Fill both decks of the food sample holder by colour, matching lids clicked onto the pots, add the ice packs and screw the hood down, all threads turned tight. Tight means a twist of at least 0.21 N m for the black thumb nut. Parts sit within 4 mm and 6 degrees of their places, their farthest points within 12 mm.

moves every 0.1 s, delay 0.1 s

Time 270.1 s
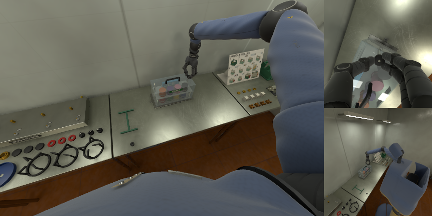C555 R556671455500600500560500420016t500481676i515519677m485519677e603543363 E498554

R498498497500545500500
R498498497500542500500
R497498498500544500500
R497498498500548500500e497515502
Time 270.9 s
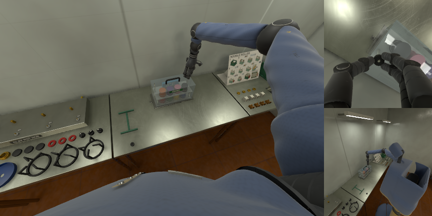C555 R557672455500600500429500430016t500480676i515518677m485518677e607555362 E498554

R498498499500551500500
R498498499500551500500
R498498499500551500500e495513502
R498498500500538500500t500520491i500487495m500487495
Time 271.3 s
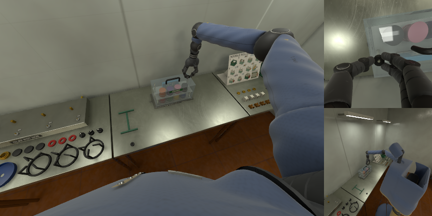C555 R557672455500600500401500489015t500480676i515517677m485519677e608562362 E498554

R498498500500518500500
hold
hold
R498497501501515500500i500488495m500484494e494491504
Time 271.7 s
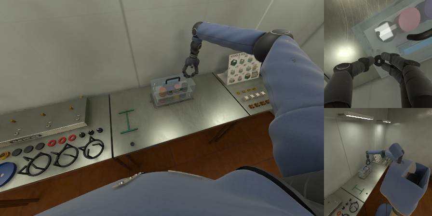C555 R558671455500600499403500523016t500480676i515516677m485520677e609563362 E498554

R498497501501529500500e493483505
R498497501501534499500e491483504
R498497501501535499500e490482504
R500497502501535500500t500521490i500491496
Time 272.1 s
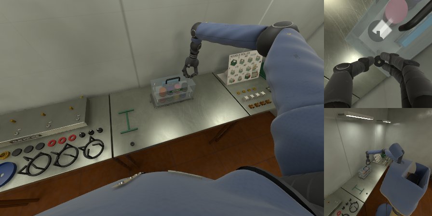C555 R557671454500600500419500558015t500480676i515513676m485521677e608557363 E498554

R501497502500533500500i500495497m500481493
R503497502500521500500i500498499m500480493e494495503
R503497503501508500500m500478492
R503496503501503500500t500520491i500495497m500480493
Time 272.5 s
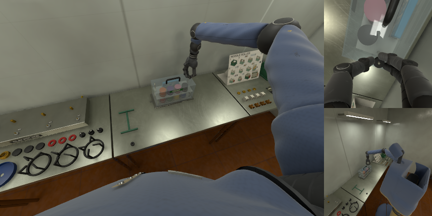C555 R557671454500600500444500583013t500481675i515509675m485524678e608554363 E498554

hold
Rt500515494i500496497m500485495
Rt500505499i500499500m500495499
Rt500499500i500501500m500501500
R504495503t500498500i500503500m500502500e494497502
Rt500497499i500505500m500503500
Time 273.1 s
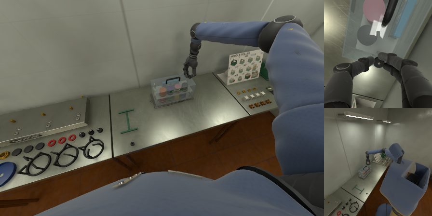C555 R557671454500600500445500584015t500479676i515509675m485525678e608553363 E498554

Rt500497499i500506500m500504500e493493502
R504496503501498500500t500493500i500518502m500505500
R503495503501483500500t500494501i500523503m500506500e492491503
R503495503501467500500t500498501i500523504m500504500e489488503
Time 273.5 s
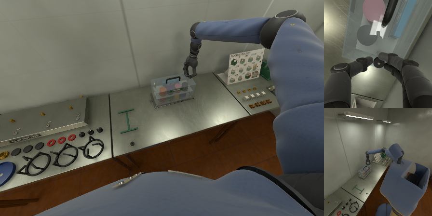C555 R557670454500600500445500584020t500476675i515510674m485527678e608549363 E498554

R499499501500459500500i500510502m500498500e488488504
R497500499500458499500t500502501i500499501m500496500
R497496500500458500500m500496500
R498499499500461500500t500504500i500495500m500495500
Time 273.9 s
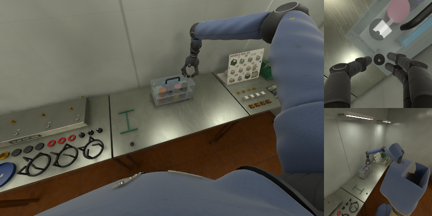C555 R557671455500600500413500549036t500473676i515532678m485530678e604543363 E498554

R499497499501476500500t500505500i500495500m500495500
Rt500505500i500495500m500496500
R500498499500499500500t500499500i500495500m500496500
Rt500499500i500495500m500496500
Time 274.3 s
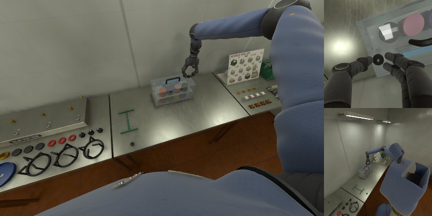C555 R557671455500600500400500505028t500476677i515526678m485525678e603541363 E498554

Ri500495500m500496501
Ri500495500m500496500
Ri500495500m500495500
R499498499500502500500i500494500m500494500
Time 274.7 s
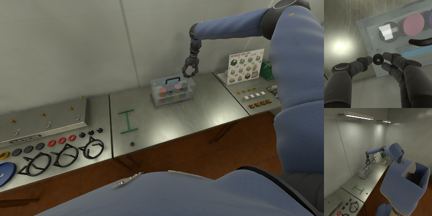C555 R557671455500600500400500505023t500475677i515520678m485520678e603541364 E498554

R500499498500512500500i500499500m500495500
R500499498500522499500i500500499m500494499e497510502
R500499498500527499500t500510497i500492497m500494497
R500499498500528500500t500518493i500485494m500487494
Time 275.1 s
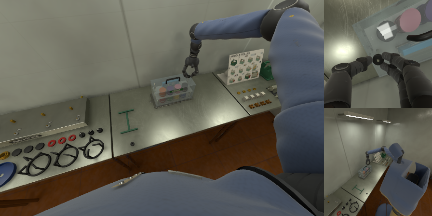C555 R557671455500600500402500522020t500475677i515519679m485516679e603542364 E498554

R500499497500528500500t500524490i500480492m500482492
R501499498500526500500m500481492
R500499498500517500500
R500498498
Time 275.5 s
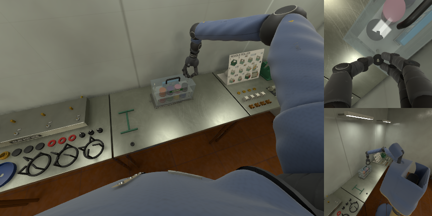C555 R557671455500600500419500558017t500477676i515517678m485516678e605547363 E498554

hold
hold
R500498498500513499500e496503502
R500498497500525499500
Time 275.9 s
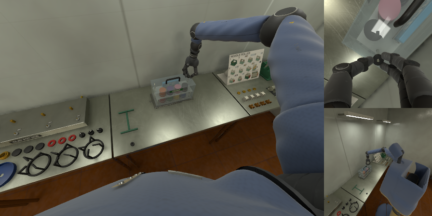C555 R557671455499600500422500562017t500478676i515517678m485516678e606547363 E498554

R500498497500529500500
R500499497500529500500
R500499497500529500500
R500498496500528499500
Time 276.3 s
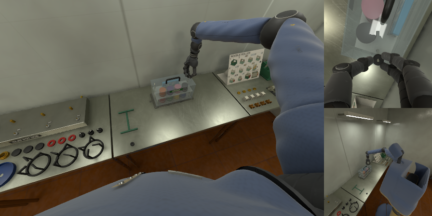C555 R557671455500600500450499587017t500477676i515517678m485516678e607550362 E498554

R500498497500518499500
R500499497
R500499497499503500500
hold
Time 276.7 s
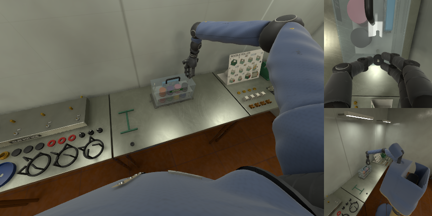C555 R557671454500600501473499596018t500477676i515517678m485517679e608552362 E498554

Rt500521491m500478491
R500499497500502500500e495501502
R500499497500511500500e494495503
R500499497500521499500e493496504
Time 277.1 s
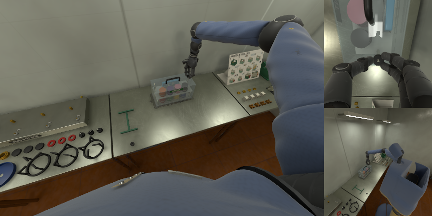C555 R557671454500600500474500597018t500477676i515517678m485518679e608552362 E498554

R500499497500526499500
R501499496500528500500i500484493m500476490
R502499496500528500500
R502499496499526500500
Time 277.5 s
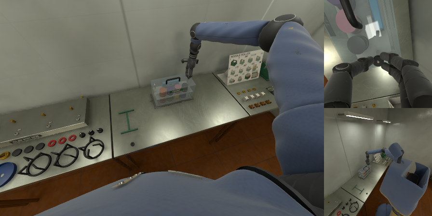C555 R557671454500600501508499600015t500479676i515514677m485519679e609553362 E498554

R501499496499517500500
hold
Ri500487495m500474489
hold
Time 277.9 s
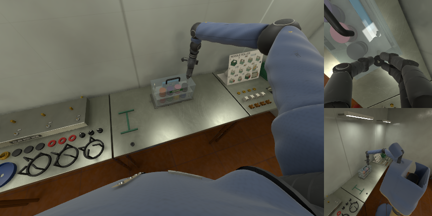C555 R557671454500600500532500595015t500479675i515514677m485519679e609555362 E498554

R502499496500502499500
R502499496500513499500e495504503
R501499496500525500500e497508502
R502499496500521500500e497508502
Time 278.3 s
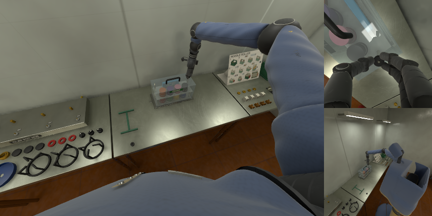C555 R556671454500600501543499590015t500479675i515513677m485520679e609555362 E498554

R503499495499510500500i500489495m500471487
hold
Rt500518493i500492496
Rt500515494i500493497m500475490
Rt500506498i500497499m500489497
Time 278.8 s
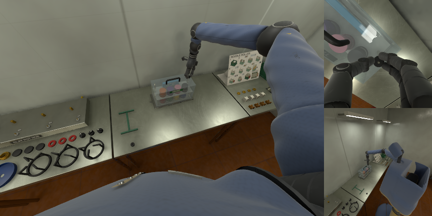C555 R556672454499600500554500584014t500480675i515511677m485521679e609557361 E498554

R503498494t500499500i500501500m500501500
Rt500498500i500502500m500501500
R504498495t500497500i500502499m500502499
R504498496500501499500t500496500i500503499m500502499
R504499496500500499500t500491501i500515500m500506499
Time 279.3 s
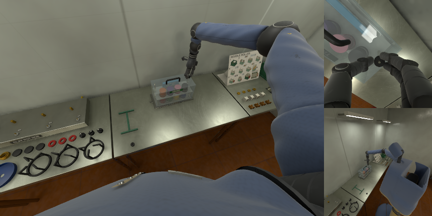C555 R556672454499600500555500584020t500477675i515514677m485525680e609557362 E498554

R504499496500483499500t500494501i500518500m500506498
R503499497500463500500i500518501m500503499
R500499499500452500500i500511500m500500499e490490504
R499498500500449500500t500499500i500501500
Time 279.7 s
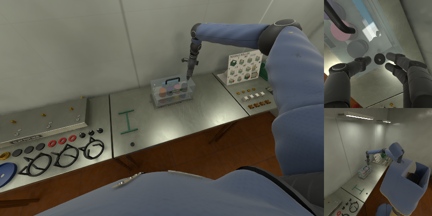C555 R557672454500600500522500598037t500471676i515531677m485530678e609555362 E498554

R498498500500450500500i500496500m500498500
R499499500500450500500e488487504
R500498500500449499500t500502500m500497500
R500497500500449500500t500501500i500501500m500499500
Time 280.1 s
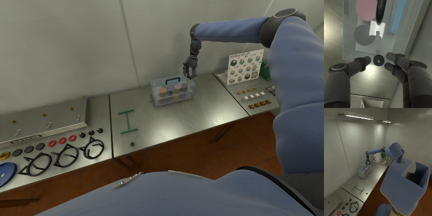C555 R557672454500600500448500585036t500470676i515529677m485529678e606548363 E498554

R500498500500450500500t500506499i500497500m500496499e487489504
R500498500500449500500t500503500m500497500
R498498500500449500500t500504500m500496500
R498498500500467500500t500503501i500496501m500496501
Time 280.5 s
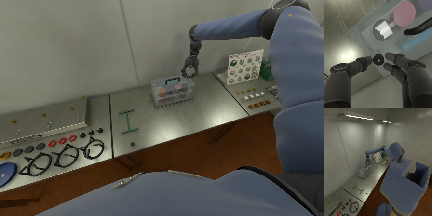C555 R558672455500600500403500525029t500475676i515527677m485525678e602541364 E498554

R499497500501488500500t500504501m500496501
Rt500499500i500496500m500495500e500509501
R499499498i500495500m500494500
Ri500495500m500494500e497510502
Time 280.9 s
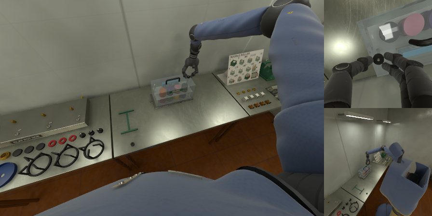C555 R557672455500600500400500505024t500476677i515523678m485520678e602540364 E498554

Ri500495500m500494500
Ri500495500m500494500
R499498499500501500500t500503499i500497499m500497498
R500498498500511500500t500510497i500493497m500493496
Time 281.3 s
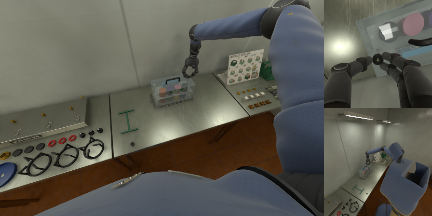C555 R557672455500600500400500506020t500474676i515519679m485515679e602541364 E498554

R501498498500522500500t500516495i500489496m500489495
R500498498500527500500t500516494i500488495m500487495
R500498498500527499500t500516494i500487495m500486495
R500498498500528499500t500518493i500486494m500483493
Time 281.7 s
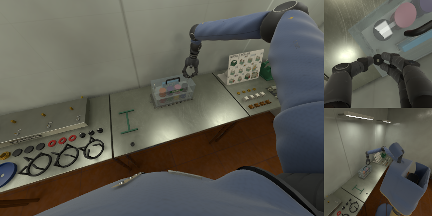C555 R557672455500600500407500536017t500477676i515517678m485516678e604544363 E498554

R500498498500528500500t500520492i500485494m500480492
R500499499500519500500t500520491m500478490
Ri500488495m500476490
hold
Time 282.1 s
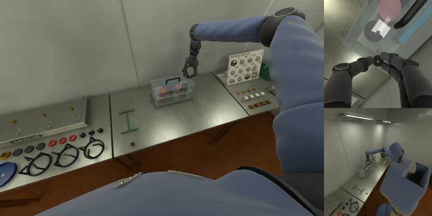C555 R557672455500600500422500562016t500478676i515514677m485519679e606548363 E498554

hold
R502498500500515500500e497504502
R502498500500526500500
R503499500500519500500
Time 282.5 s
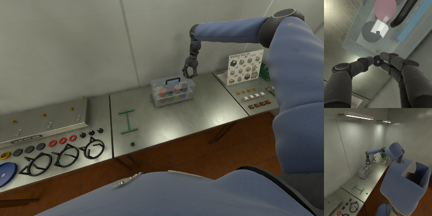C555 R557673455500600500427500569016t500478675i515514677m485519679e606549363 E498554

R502499499
hold
hold
R501499499500511499500
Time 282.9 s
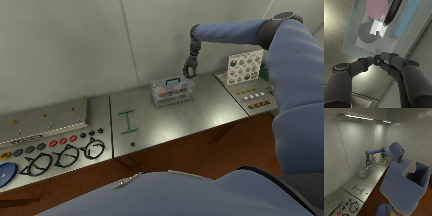C555 R557673455499600500439500579015t500478675i515515677m485517678e606550363 E498554

R501499498500522499500
R501499498500526500500
R502499498500526500500e499509502
R502499498500526499500
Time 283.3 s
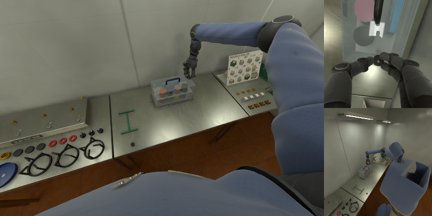C555 R557673454499600500464500593015t500478675i515514677m485519679e607553363 E498554

R502500498500525499500t500518493i500491497m500474489e494500503
R503500498500516500500t500518493i500493497m500472488
hold
Ri500496498m500470487
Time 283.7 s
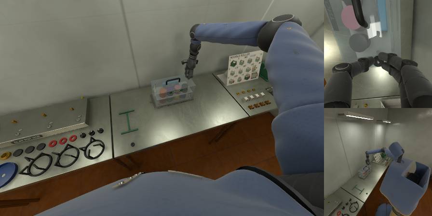C555 R557673454499600500490500600013t500480674i515510676m485520679e607552363 E498554

hold
Rt500513496i500497499m500477491
Rt500504499i500499500m500492498
R504499498t500499500i500501500m500501500
R504499498t500498500i500502500m500502500
R504499498t500497500i500503500m500502500
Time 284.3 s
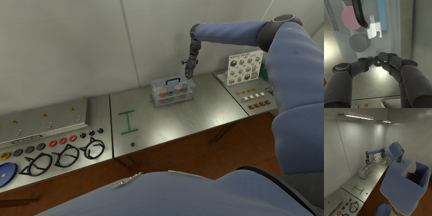C555 R557673454499600500490500600015t500479675i515511676m485522680e608552363 E498554

Rt500496500i500504500m500503499
R504499499500498499500t500491501i500516501m500508498
R504500499501485499500t500494502i500520502m500507498
R503499500501470499500t500497501i500522502m500503499e492492503
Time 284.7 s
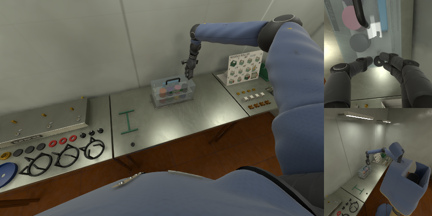C555 R557673454499600499489500599024t500474675i515514675m485527679e607552363 E498554

R500499500500463500500t500499501
R498498500500462500500t500503500i500499501m500495500
R498499499500462500500i500496501m500495500
R499499500500464500500t500505500m500495500e488492504
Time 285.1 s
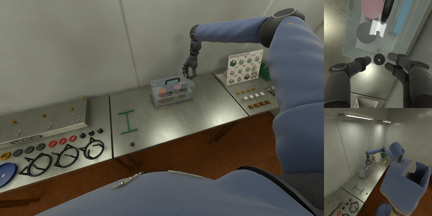C555 R557673455499600500448500586039t500471676i515534678m485530678e605548363 E498554

R500499499500477499500t500504500i500495500m500495500
R499497499t500504500i500494500m500495500
R499498498t500505500i500494500m500495500
R499499499t500499500i500494500m500495500
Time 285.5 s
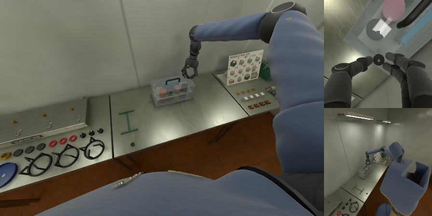C555 R558674455500600500418500557027t500476677i515527678m485523678e603544364 E498554

Rt500499500i500494500m500495500
R498498499i500494500m500500499
Ri500494500m500501500
R499499498500502500500t500506498i500496498m500495498
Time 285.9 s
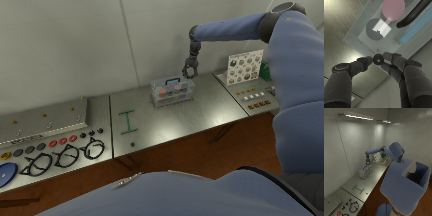C555 R557674455500600500418500557022t500475677i515521679m485519678e603544364 E498554

R500499497500515500500t500517494i500489495m500486496
R500499497501528500500t500519493i500488495m500485495
R499498497501533500500t500518493i500487495
R499498497500534500500t500518493i500486495m500486495e500513501
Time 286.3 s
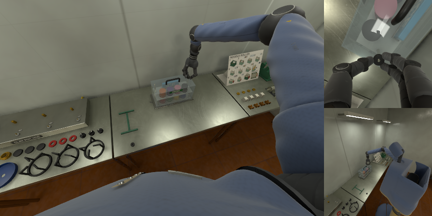C555 R558674455500600500432500574017t500479676i515519678m485517677e605547363 E498554

R499498498500535500500t500520491i500485494m500483493
R500498499500533500500t500522489i500484493m500479491
R501498499500521500500t500526488i500484493m500475490
Rt500525488i500487494m500473489
